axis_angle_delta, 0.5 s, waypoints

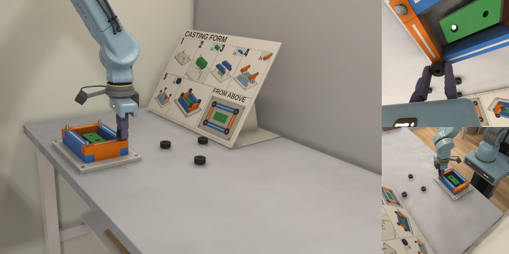R 498 5 72, 0 0 -100, 20 98 0, 27. Camera 87 -837 390, 57 76 -31, 81 -59 4

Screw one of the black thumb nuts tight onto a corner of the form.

position: 1.1 -1.1 -0.1; rotation: 0.01 -0.01 -1.00 67.7; gripper: 0.0
